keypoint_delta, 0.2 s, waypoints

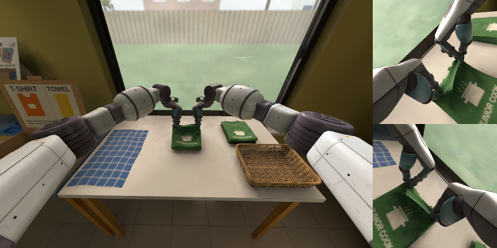R 78 481 710, -1 98 -21, -44 19 88, 0, tips 14 54 152, 28 56 153, 5 72 154. L -69 487 714, 0 97 -23, -46 -20 -86, 0, tips 18 -47 154, 33 -61 155, 5 -63 155. Base. Head 0 35. Camera 582, 0 57 82, 100 0 0

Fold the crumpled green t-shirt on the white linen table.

R497518512504497490505499490t511524490i501487495m501492497 L503517511493497490492499490t506471489i496517492m502509496 B500500500
